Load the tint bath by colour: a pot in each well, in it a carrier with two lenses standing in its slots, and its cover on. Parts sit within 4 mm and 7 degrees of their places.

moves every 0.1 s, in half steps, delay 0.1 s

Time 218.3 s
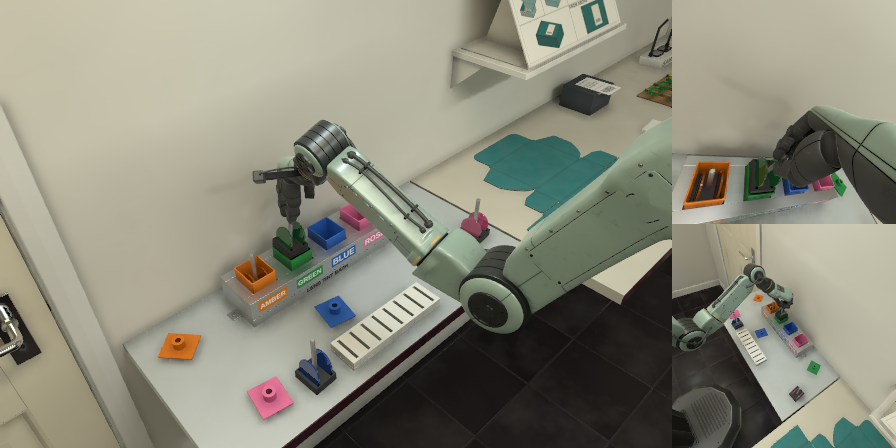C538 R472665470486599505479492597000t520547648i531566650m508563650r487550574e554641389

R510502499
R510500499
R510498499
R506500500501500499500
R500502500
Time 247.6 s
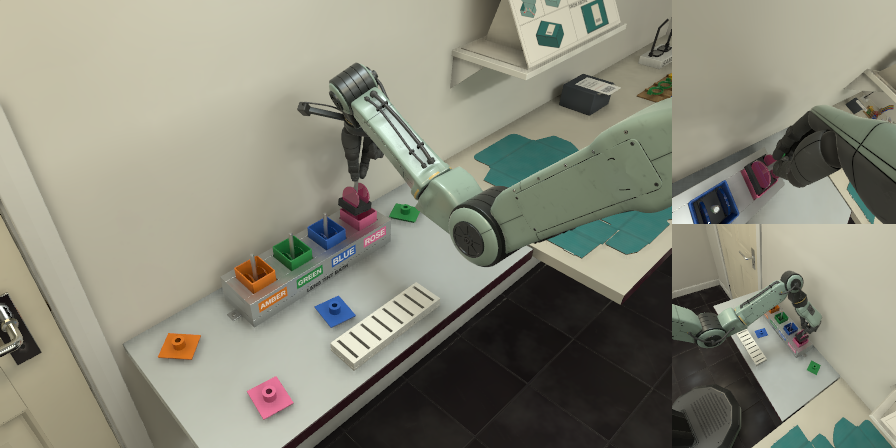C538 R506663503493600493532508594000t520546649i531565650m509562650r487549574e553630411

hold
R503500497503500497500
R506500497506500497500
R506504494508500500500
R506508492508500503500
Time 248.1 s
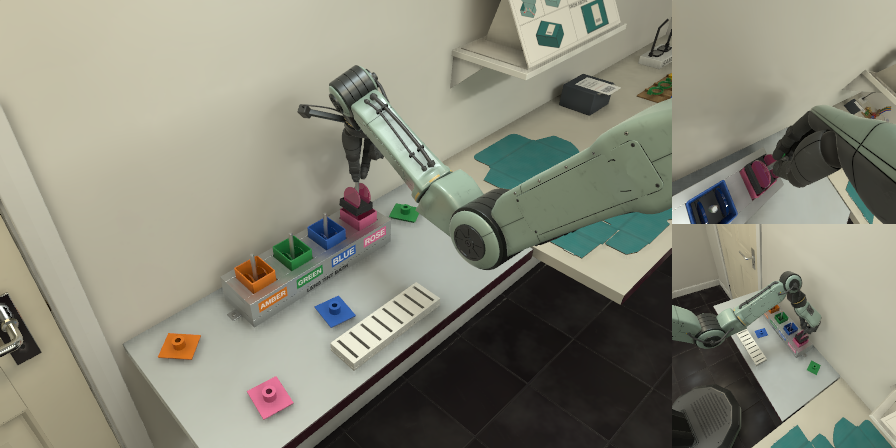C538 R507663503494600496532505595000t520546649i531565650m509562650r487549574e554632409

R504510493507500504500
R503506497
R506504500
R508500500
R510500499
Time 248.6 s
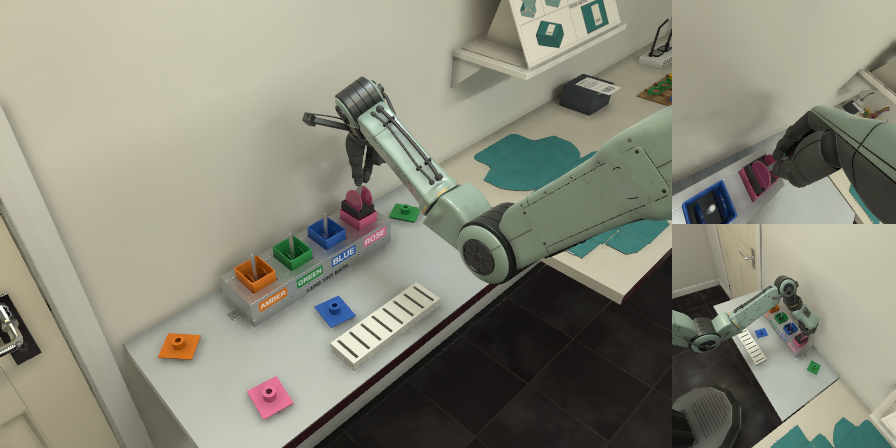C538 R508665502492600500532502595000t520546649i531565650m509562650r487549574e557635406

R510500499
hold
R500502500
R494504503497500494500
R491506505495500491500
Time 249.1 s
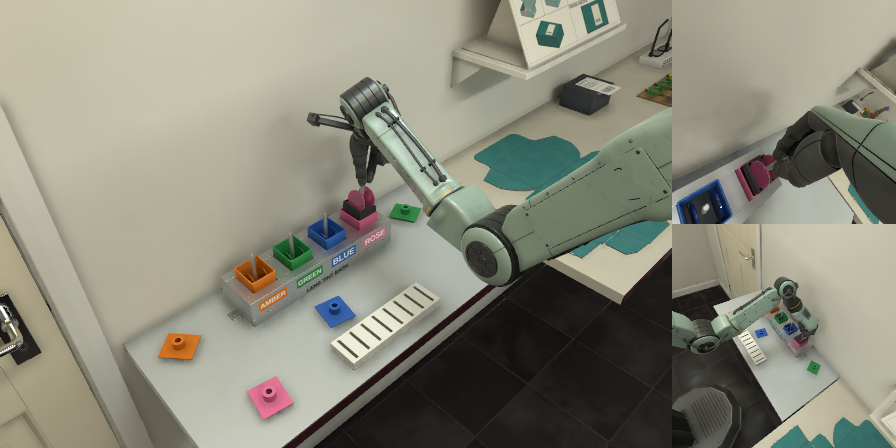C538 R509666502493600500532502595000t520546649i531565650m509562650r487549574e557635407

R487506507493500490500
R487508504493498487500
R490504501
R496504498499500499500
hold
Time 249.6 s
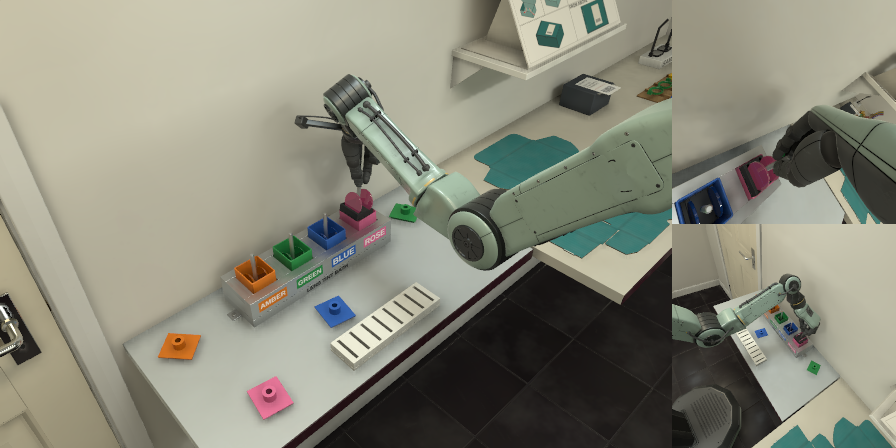C538 R507667503501600495532504595000t520547648i531565649m508562650r487549574e552630410

hold
R499500499
R499498499
hold
hold
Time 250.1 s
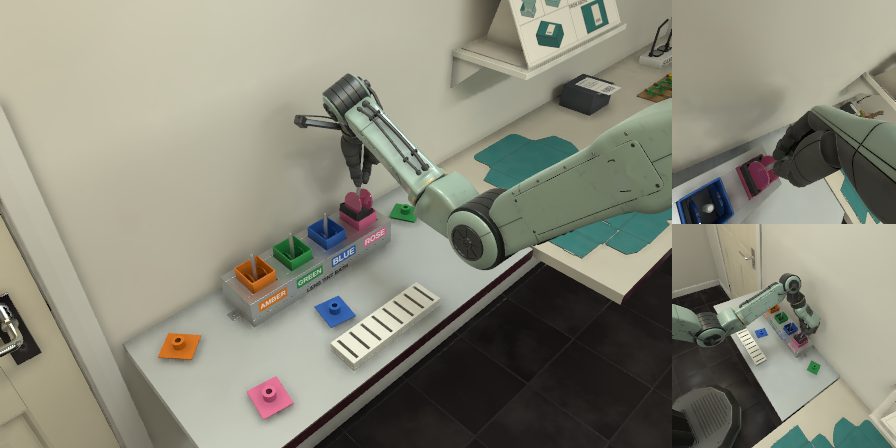C538 R507666503501600495532504595000t520547648i531565649m508562650r487549574e552631410

hold
R501498501501500499500
R503496503502500496500
R503496503503500494500
R503496503
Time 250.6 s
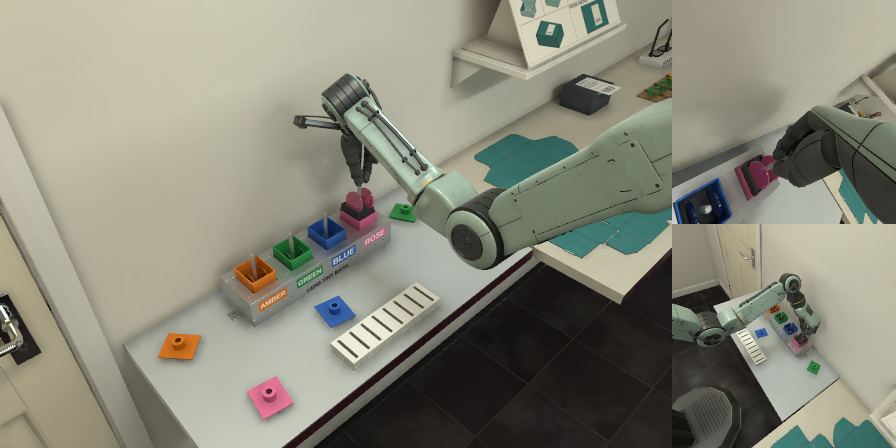C538 R508666503504600496532502595000t520546648i531565650m508561650r487549574e552630410

R501498501503500497500
R503498503
hold
hold
hold
R501498499503502503500
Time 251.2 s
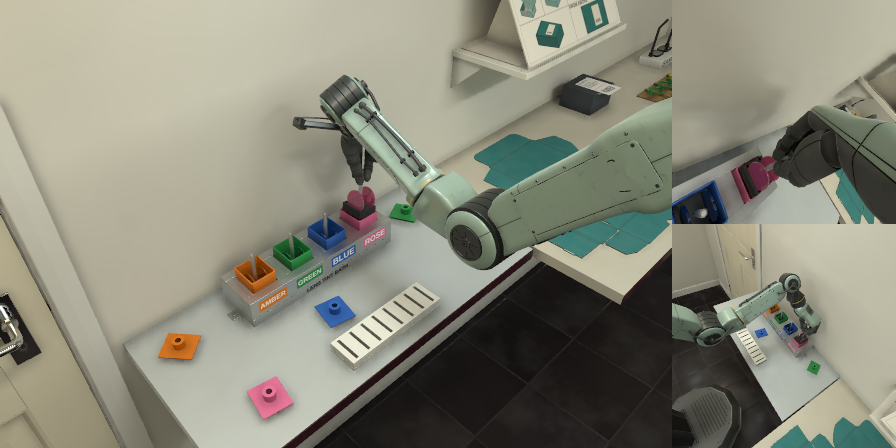C538 R508666504505600498532501595000t520546648i531565650m508562650r487549574e552630410

hold
R501502499501502501500
R500502500
R499504499501500499500
R497504497
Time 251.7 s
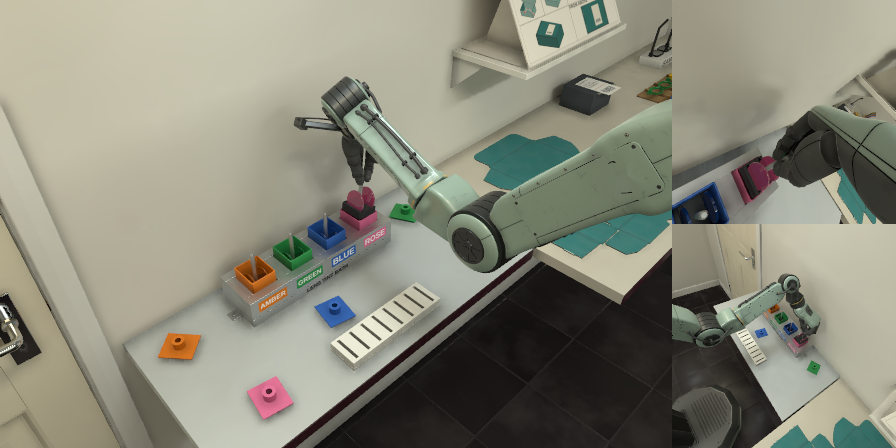C538 R508666504503600499533500594000t520546648i531565650m508562650r487549574e552631409

R497506497501500499500
R497506497501500499500
hold
hold
hold
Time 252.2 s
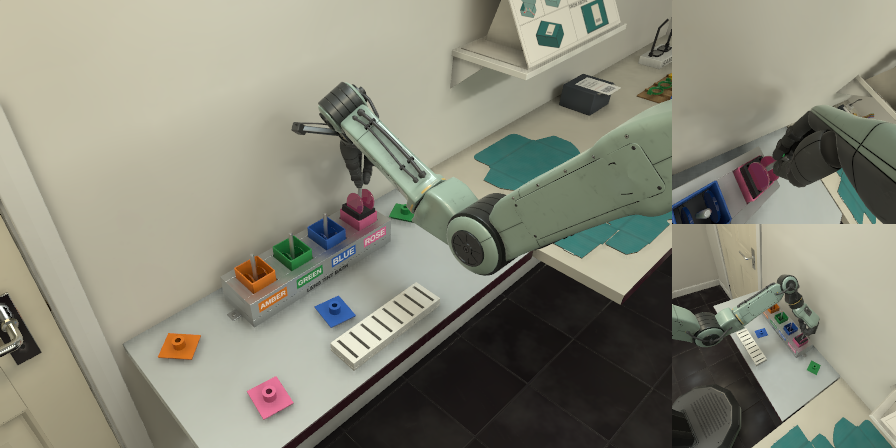C538 R508667503505600500533498594000t520546648i531565650m508562650r487549574e552631408

R494500500497500494500
R490500501495502489500
R487500504493502490500
R491502505492500491500
hold
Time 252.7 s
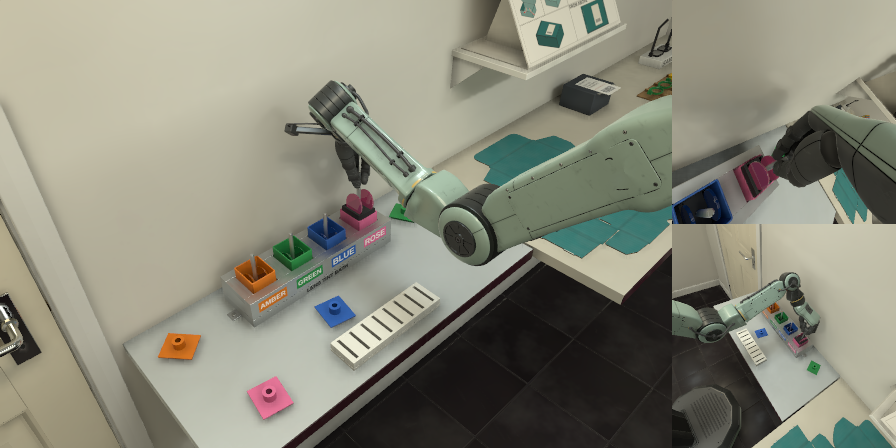C538 R506668503511599496534500594000t520546648i531565650m508561650r487549574e548627412

hold
hold
R500500500
hold
hold
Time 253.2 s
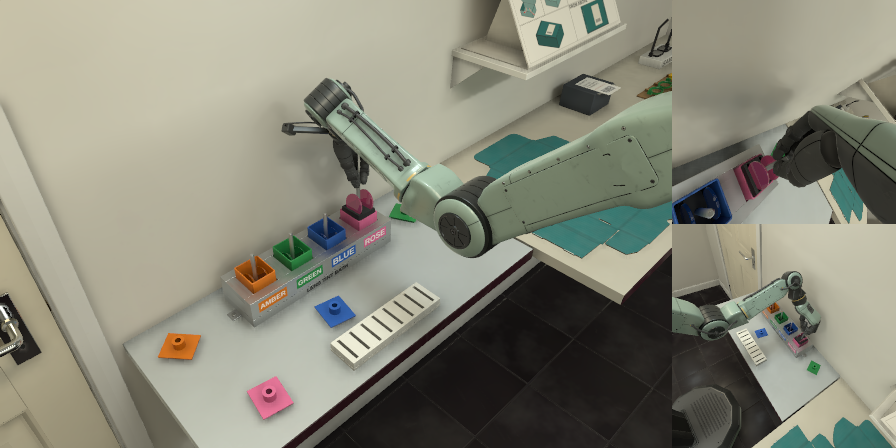C538 R506668504513599495534501594000t520546648i531565650m508561650r487549574e547626412

R503500497504500504500
R507500493510500507500
R507500490511500509500
R506500492510500507500
R503500494
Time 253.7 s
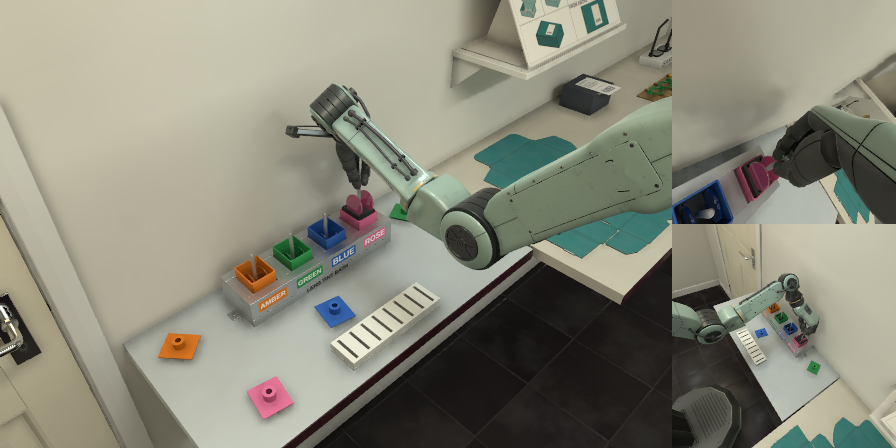C538 R507668502507600501534497594000t520546648i531565650m508561650r487549574e551632408

R501500499501500501500
hold
hold
R499514499501500499500
R499530499
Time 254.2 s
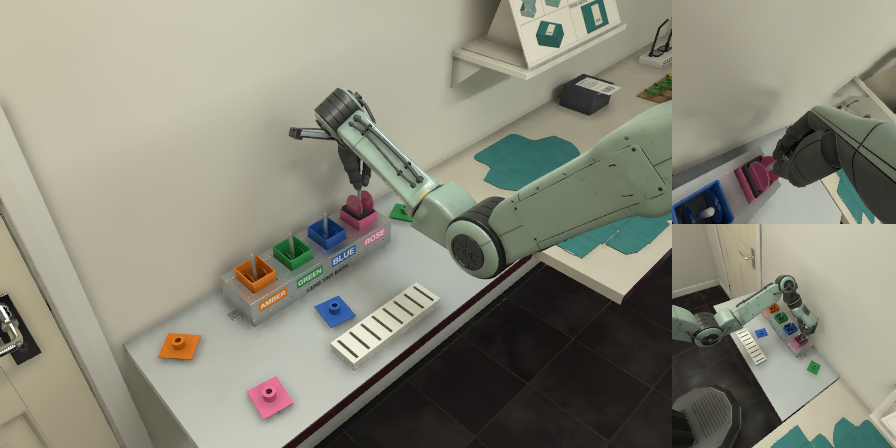C538 R507669502506600503534495594000t520546648i531565650m508561650r487549574e552632407

R499540499501498499500
R497540500
R496538498501498499500
R497534497
R497522497503498497500
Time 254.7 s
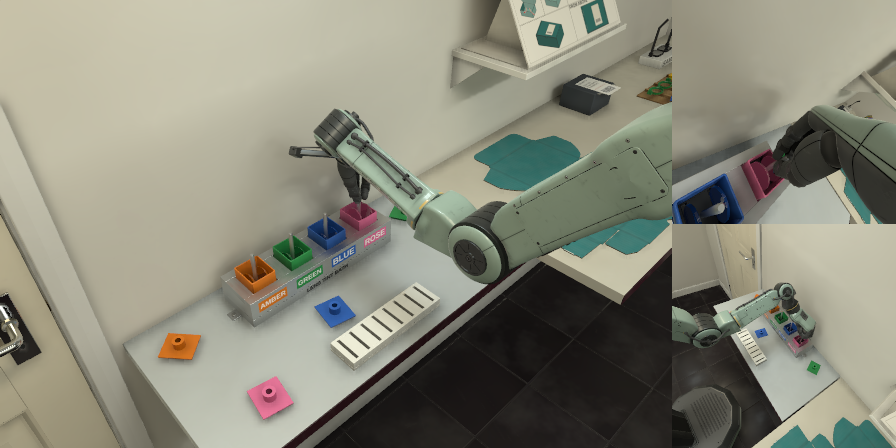C538 R506679502508600504532494594000t520546648i531565650m508561650r487549574e553634405

R497508497504500496500
R497502497506500494500
R497500497504500496500
R499500499503500497500
hold
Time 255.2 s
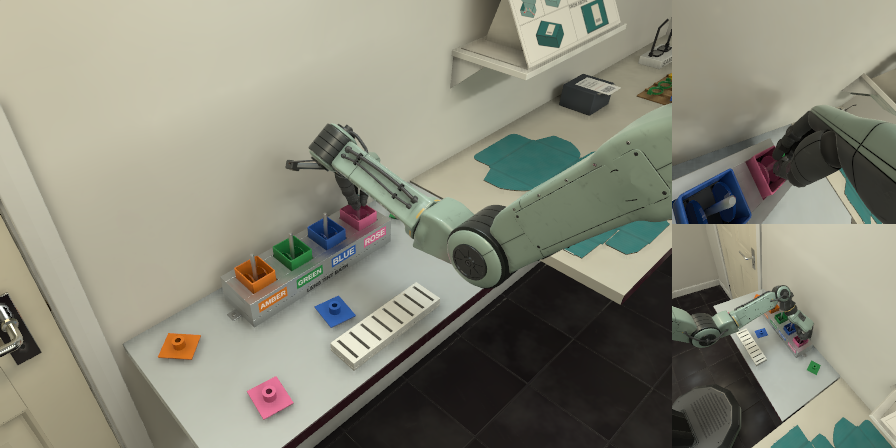C538 R506681502511599507532489594000t520546648i531565650m508561650r487549574e552634404

hold
R501506499
R500512497t500500499i500501500m500502499r500500501
R500512497t500495500i500506500m500509500r500499504
R499514499t500492501i501509501m500511501r500499506
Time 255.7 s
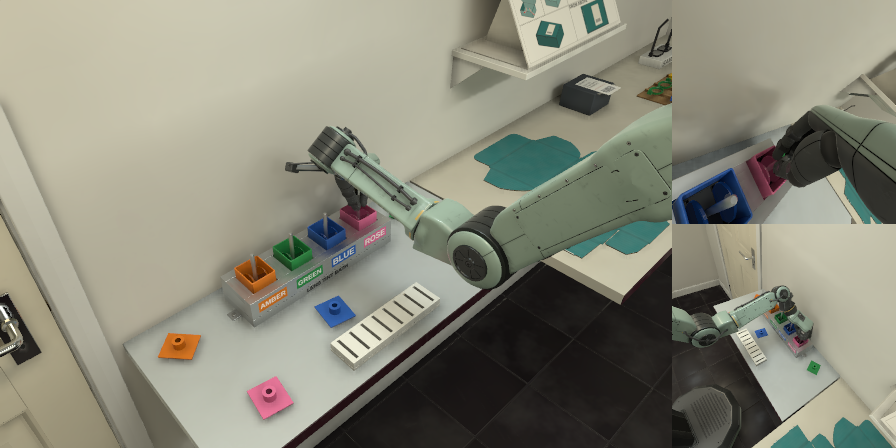C538 R506682501512599508532489594000t520546648i531566650m508562649r487549574e552634404

R499510499t500492501i500508501m500512501
R500504500i500505500m500506500
R500500500i499501500
hold
hold
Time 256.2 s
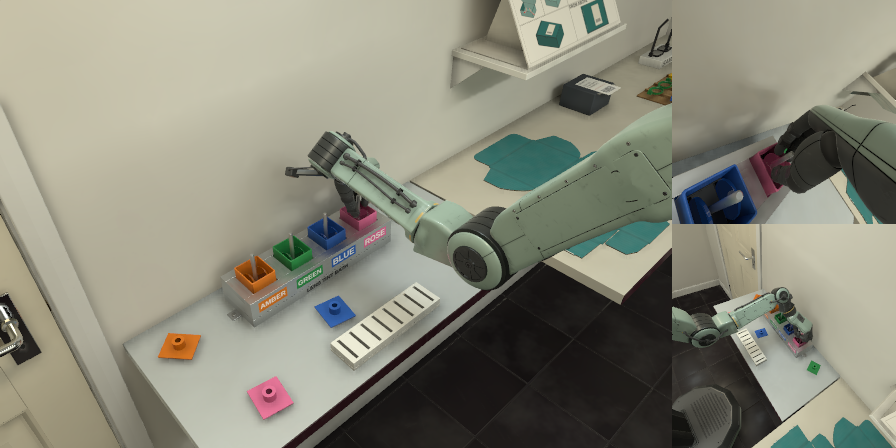C538 R506684501512599508532489594018t520538649i531575650m508575650r487548580e552634404

hold
R500478500
R500452500
R500422500
R506408503499498499500
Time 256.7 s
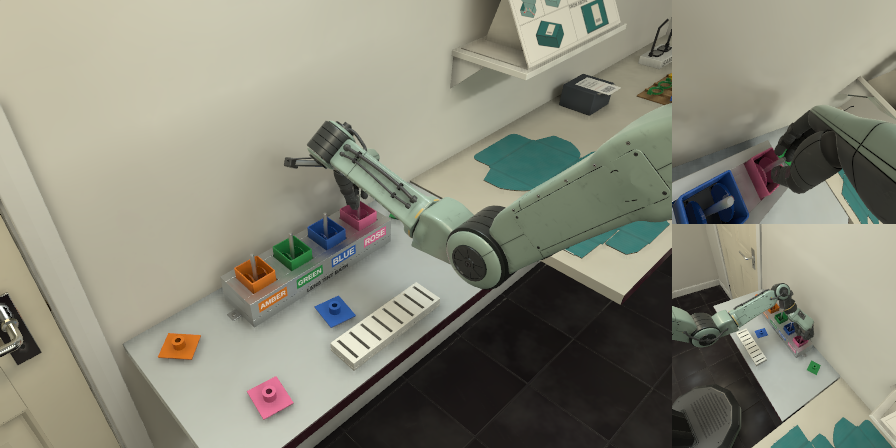C538 R506674501511599508532489594018t520538649i530574650m508575650r487548580e551634404

R528428520497486503500
R551468539494472506500
R567522550494466506500
R571564554494464506500
R571582554494462506500
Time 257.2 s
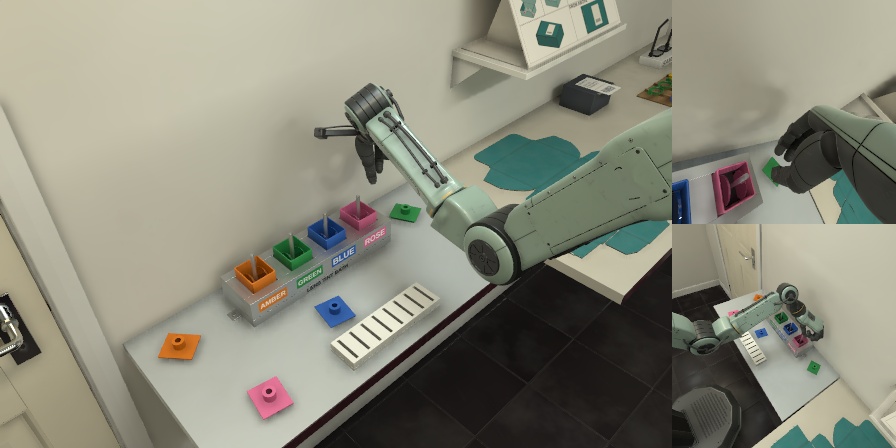C538 R519671511506600505508494600018t520538649i530574650m508575650r487548580e562636407

R568586554494462506500
R565584551493462507500
R561580547493462507500
R546566534497476506500
R526550519
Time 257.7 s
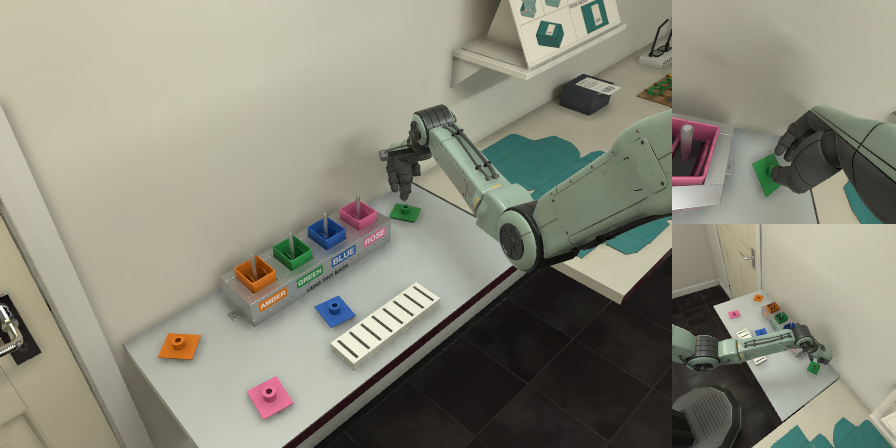C538 R535693524501600500475500597018t520538649i530574650m508575650r487548580e574635414

R511528506
hold
hold
hold
hold
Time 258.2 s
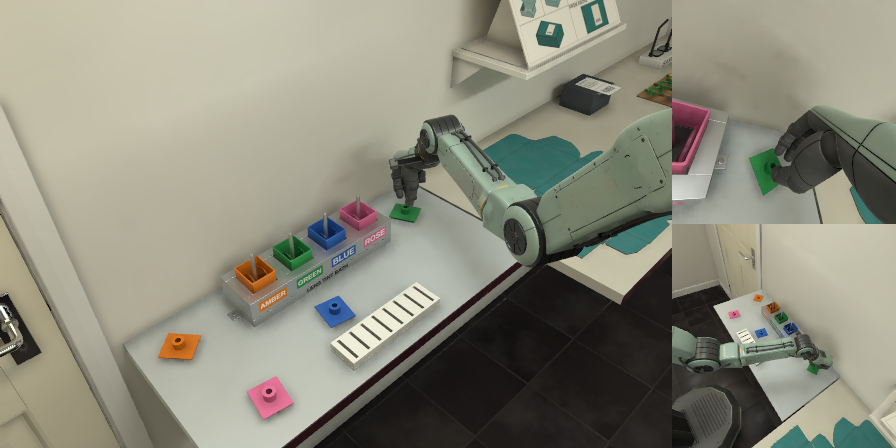C538 R536696525500600501475500597018t520538649i530574650m508575650r487548580e575635415

hold
hold
R497508500t500499500i500501500m500501500
R499518501t500495500i500505500m500504500
R500526500t500494500i500506500m500506500
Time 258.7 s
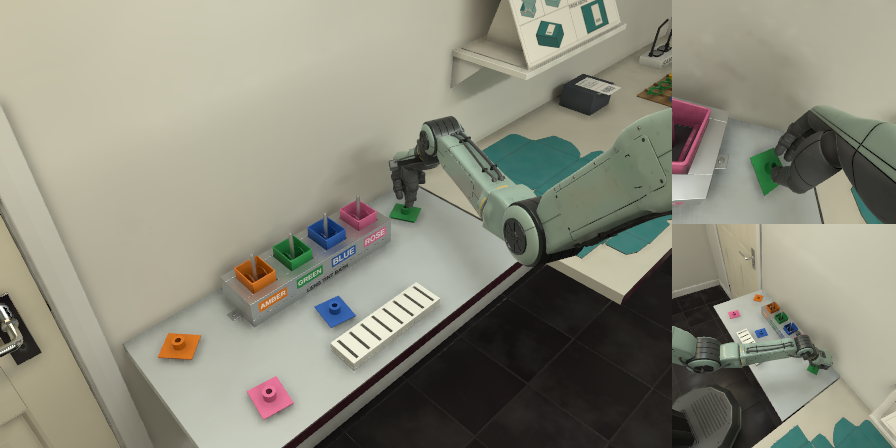C538 R536698525500600500475500597021t520536649i530576650m508576650r487548580e574635415

R500528500500498500500
R500526500
R499518501
R499510499
hold
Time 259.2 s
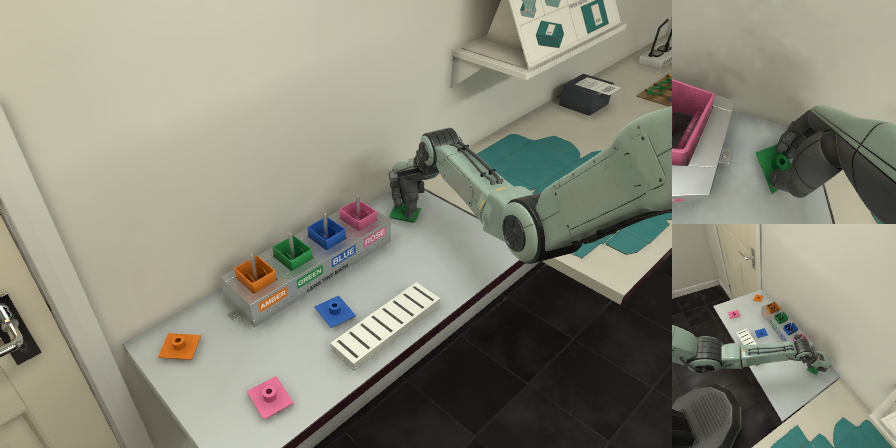C538 R536704525500600500474500597030t520532649i530580650m508581650r487548580e574635416

hold
hold
R500500500t500505500i500495500m500497500
Rt500507500i500494500m500495500
Ri500493500m500495500
Rt500505500m500495500
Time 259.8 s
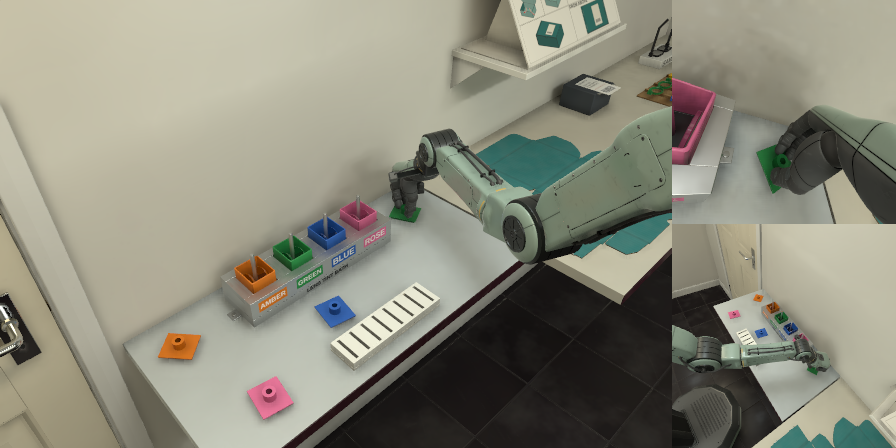C538 R536704525500600500474500597019t520537649i530575651m508577650r487548580e574635416

Rt500501500m499500500
Rt500504498i500497498m500499499r500500499
Rt501508497i500495498m500497498r500500496
Rt501508498
Ri499496499r500500496
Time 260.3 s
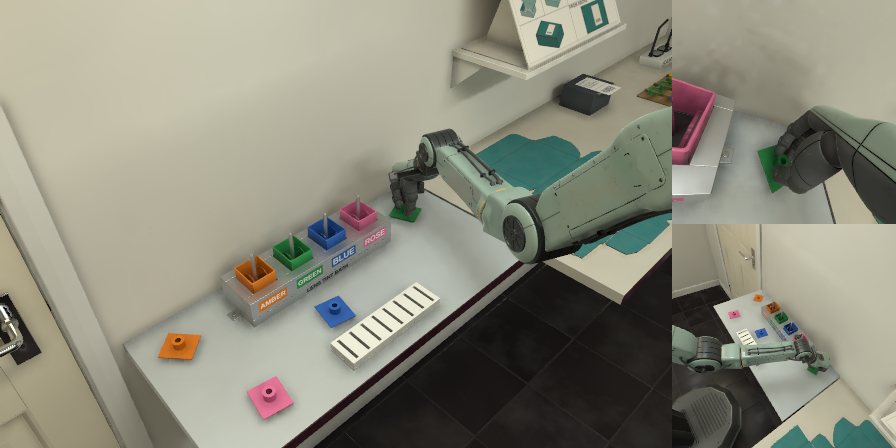C538 R536704525500600500474500597015t520540648i531572650m508575649r487549576e574635416

Rr500500497
Rt500508498i499496499m500497499r500500497
Rr500501497
hold
R500488500t501507498m500496499r500501497
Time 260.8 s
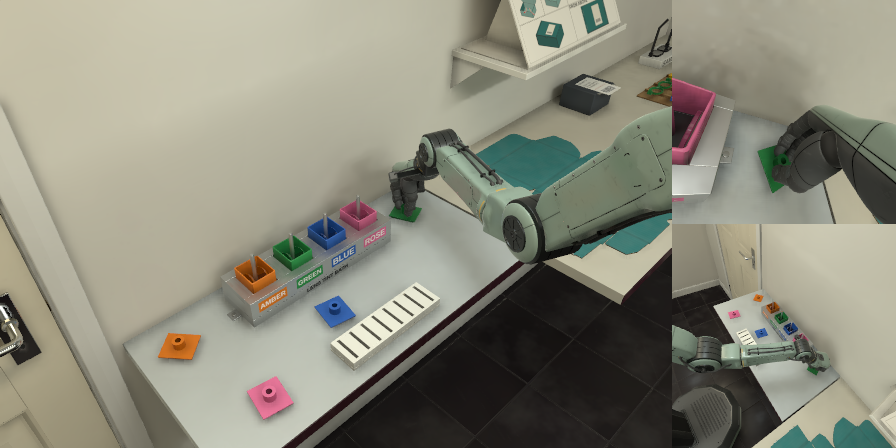C538 R536704525500600500474500597015t520540648i531572650m508575649r487549572e574635416

R500468500
R500442500r500501497
R499412499
R489396491500502500500
R475394480500504500500t501509497i499495498r500501499
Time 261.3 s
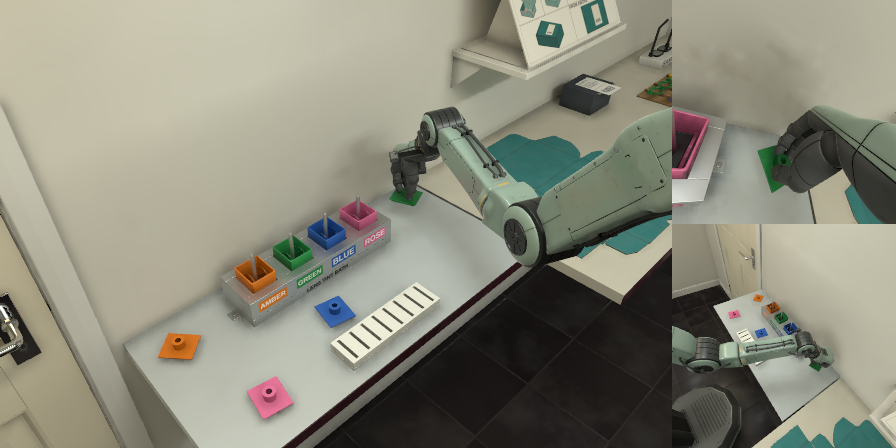C538 R535685524500600501475499597015t520540648i531572650m508575649r487551568e574636414

R454410461499508499500t501510497i499494498m499495498
R432434443497514500500t501511497
R415458432497518500500
R410470426499520499500
R408478424499518499500
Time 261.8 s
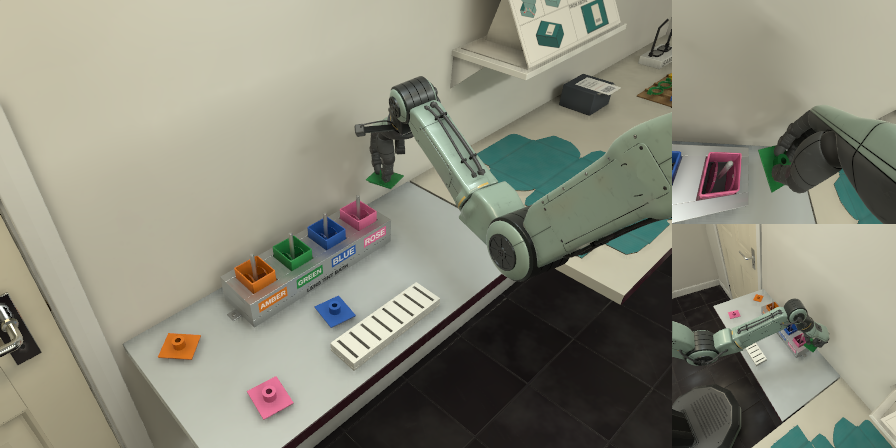C538 R517669509500600501488499599014t520541648i531572650m507574649r487552567e565637408

R410484423500518500500
R410488423499518501500
R408492424497518500500
R407498426499518499500
R410502426500518500500
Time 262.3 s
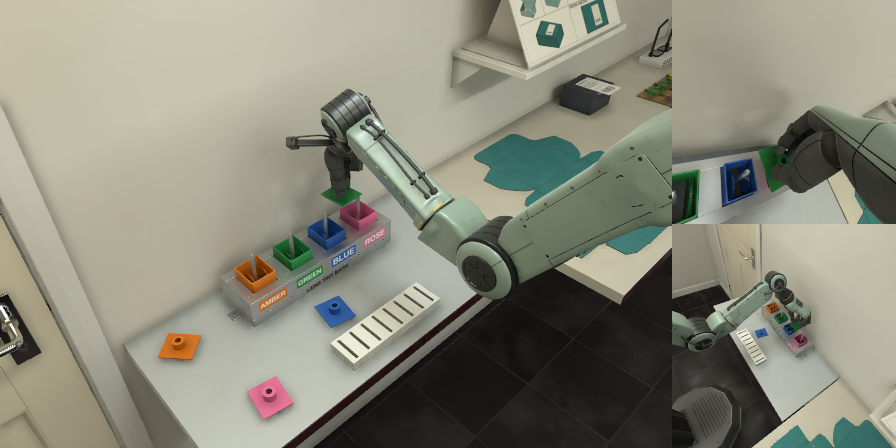C538 R492666488500600501506499600014t520541648i531572650m507574649r487552567e552636400

R411506427500520500500
R415510429499520501500
R429514440499516501500
R453520459499508499500
R474516478
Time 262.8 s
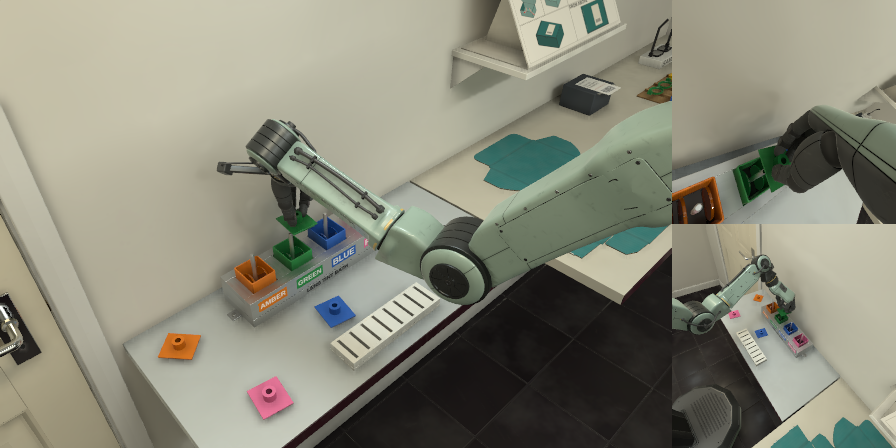C538 R471669471501600501522499598014t520541648i531572650m507574649r487552567e539631394

R490508493
hold
hold
hold
hold
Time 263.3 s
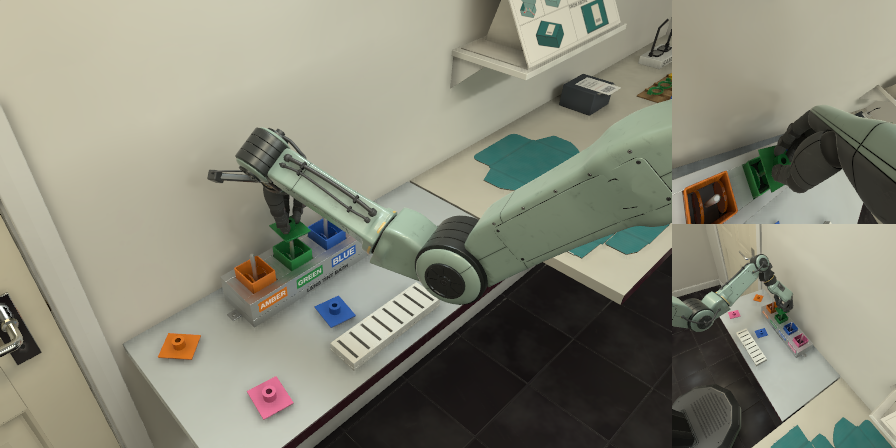C538 R470670470501600500521500598014t520541648i531572650m507574649r487552567e538631394

hold
hold
R501498499501496501500
R501498499503492500500
R500500500501490499500
R499502499501488499500
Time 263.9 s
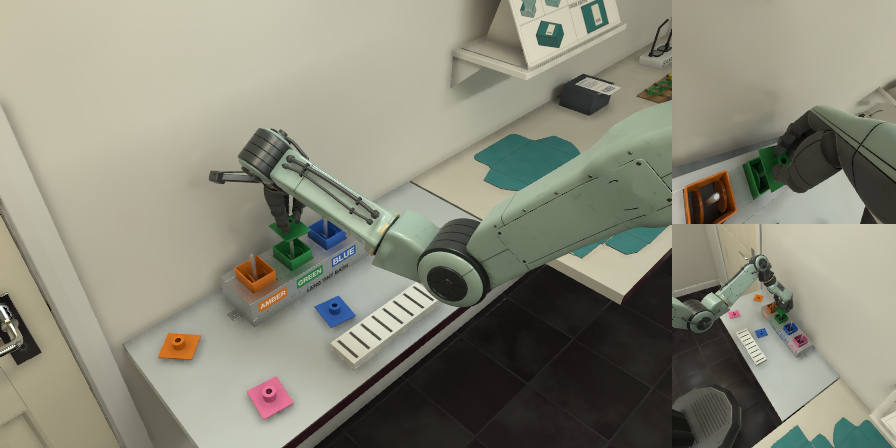C538 R470670470501600502517498598014t520541648i531572650m507574649r487552567e540632393

R499510499
R501518499
R500528500
R500536500503500500500
R501538499508500500500
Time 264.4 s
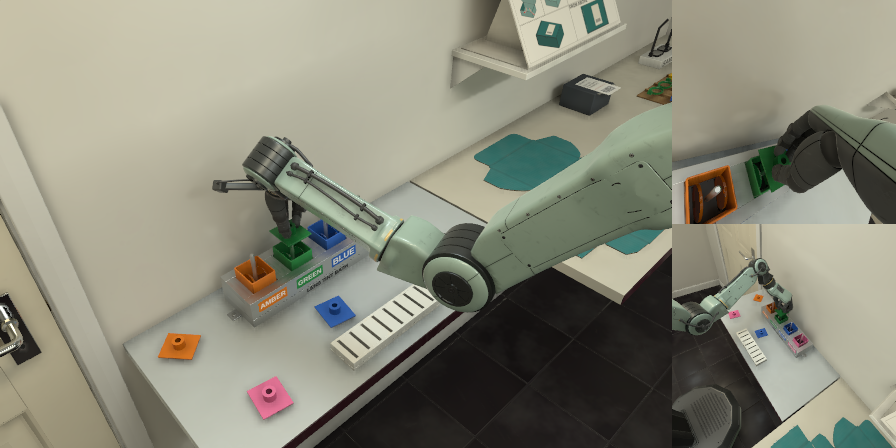C538 R470675470501600502513498599014t520541648i531572650m507574649r487552567e541634392

R500534497513500499500
R500522497510500499500
R500510500
R501506501
hold
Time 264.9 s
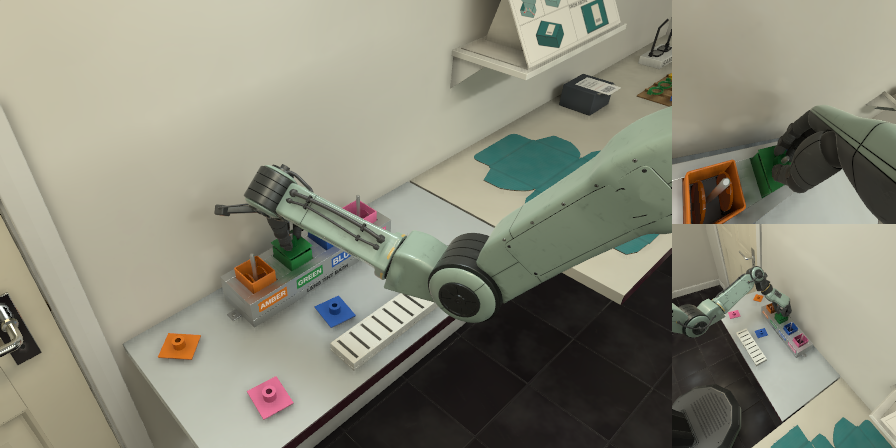C538 R470682470502600509513491599014t520541648i531572650m507574649r487552567e543635390

R500500497
hold
R500500497497500500500
R500502500494500500500
R500504503493500501500
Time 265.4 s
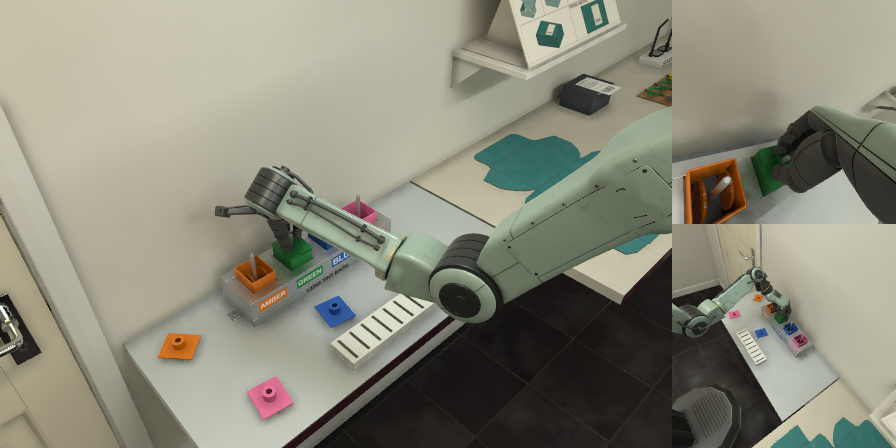C538 R470682469502600508513492599014t520541648i531572650m507575649r487552567e543635390

R501504504493500501500
R501504504494500500500t500508498i499495499
R499502501496500501500t500506498i499496499m501496498
R499500501
Rm500497499
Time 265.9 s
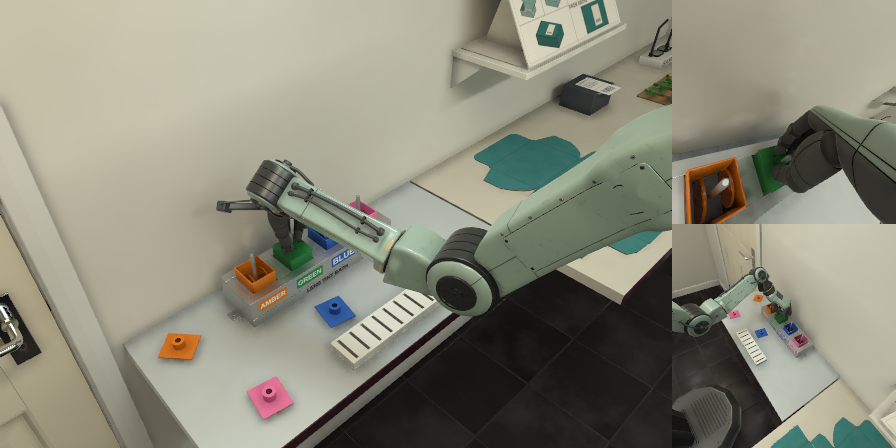C538 R470683470501600502513497599014t520540648i531572650m508574649r487552567e542634392

R500500500
hold
Rt500505499i499497499
R500502500t500502500i500499500m500499500
Rt500499500i500501500m500501500
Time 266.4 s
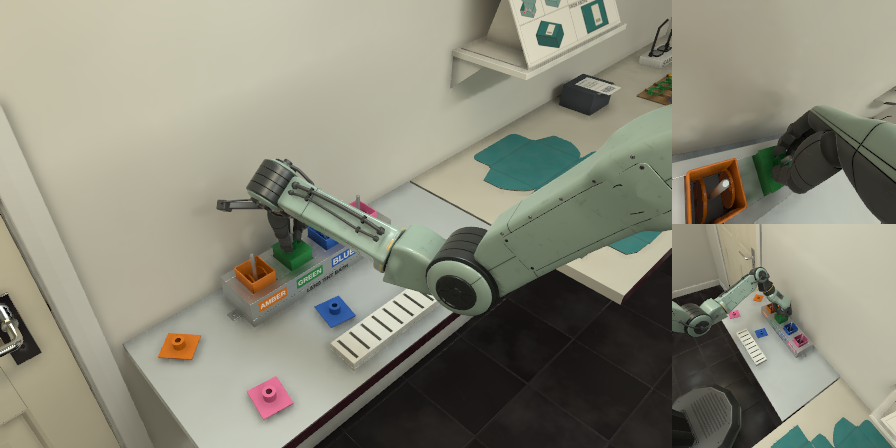C538 R470683470501600503513497599015t520539648i531572650m508574649r487552567e542634392

R500502500
Rt500499500i500501500m500501500
Rt500499500i500501500m500501500
Rt500496500i500503500m500503500
R500498500t500493500i500508500m500506500r500499503
R500482500t500492500i500506500r500499506
R500458500m500502500r500499506
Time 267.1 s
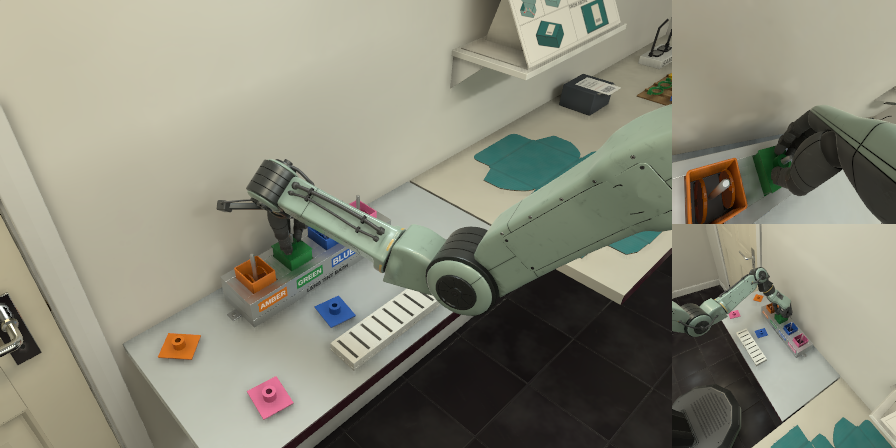C538 R470683470501600502513498599027t520534648i531579650m508580649r487551569e542634392

R499426499t500499500r500499507
R494406494499498499500r500499506
R472420474499484499500t500501501r500499505
R446452452499468499500
R431498439499458499500r500499501
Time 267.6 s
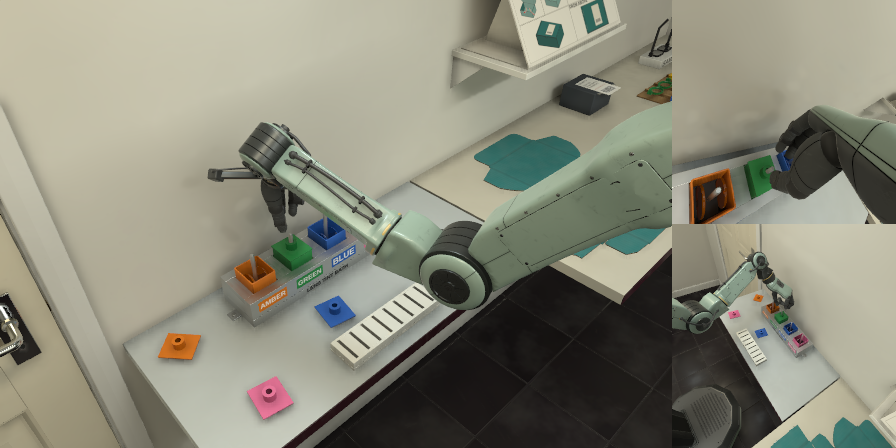C538 R466664466500600502505498600031t519531649i531580650m508581649r487549579e538632391

R424534432499454501500
R425554430499454501500
R424556432499454501500
R422556430499454501500
R422556430499454501500
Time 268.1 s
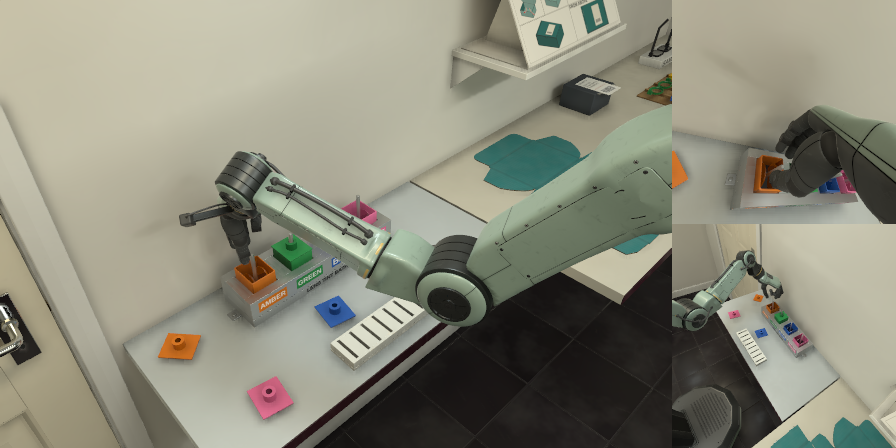C538 R445674447501600501462499593031t520531649i531580650m508581649r487548580e536633385

R422556430499454501500
R422556430498454504500
R427556435498452504500
R432554440499450501500
R450546456499468501500
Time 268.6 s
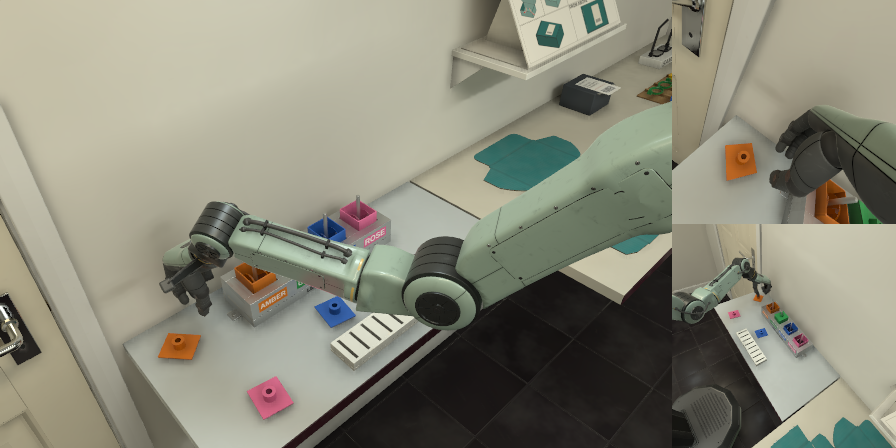C538 R424689429501600501425500567030t520531649i531580650m508581649r487548580e529628382

R469538474497488503500
R486524488
R497508497500500503500
hold
hold
